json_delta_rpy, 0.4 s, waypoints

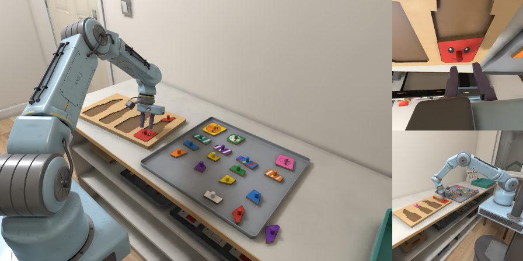R 532 275 68, -34 -16 -93, 43 -90 -1, 26. Base. Camera -11 -458 637, 64 54 -55, 66 -75 4

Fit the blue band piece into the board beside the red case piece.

{"arm": {"position": {"x": 38.5, "y": -99.4, "z": 18.0}, "rotation": {"roll": 2.3, "pitch": -4.0, "yaw": 25.4}}}
